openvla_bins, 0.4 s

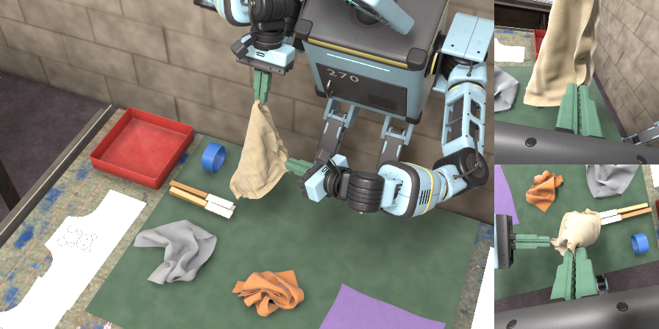R 30 -145 1301, -8 82 57, -88 -33 35, 2. L 102 0 1382, -67 -27 70, 69 -57 44, 2. Base. Camera 2158, -3 -66 -75

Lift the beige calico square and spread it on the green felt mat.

119 128 137 124 92 88 0 137 126 119 103 138 103 4 128 128 128
